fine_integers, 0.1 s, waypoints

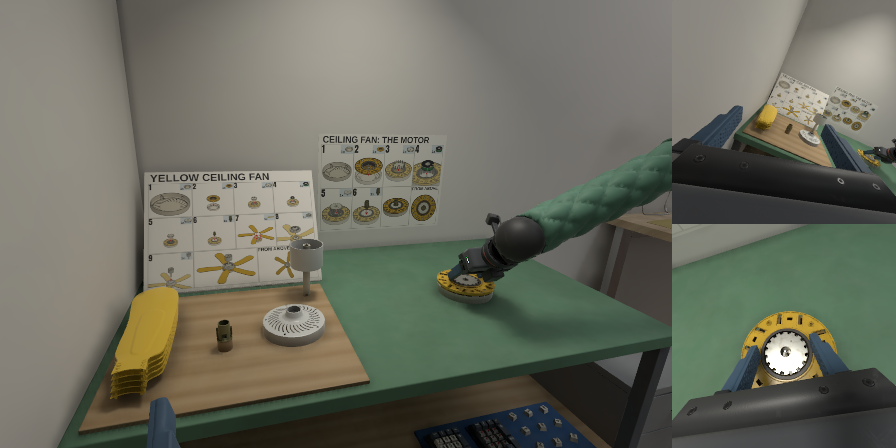R 613 -530 49, 61 -40 -69, -54 -84 0, 69. L 508 285 213, 91 -41 8, -42 -89 20, 110. Base. Camera 277 292 416, 66 -69 -29, -72 -69 3
61262,-53002,4852,25843,-7608,11156,6852,50791,28475,21316,18613,-2123,19270,11000,0,0,0

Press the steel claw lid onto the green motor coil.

61264,-53026,5418,25745,-7758,11164,6852,50841,28517,21286,18703,-2049,19328,11000,-23,7,4
